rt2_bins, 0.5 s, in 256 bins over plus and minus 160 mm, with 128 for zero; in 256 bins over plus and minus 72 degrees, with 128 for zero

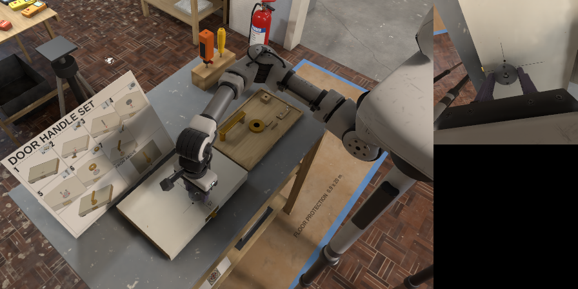R 464 411 99, 0 1 -100, 98 21 0, 48. Base. Camera 92 652 926, 45 -38 -81, -64 -77 0

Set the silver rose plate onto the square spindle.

0 128 128 107 128 128 128 166 128 128 128
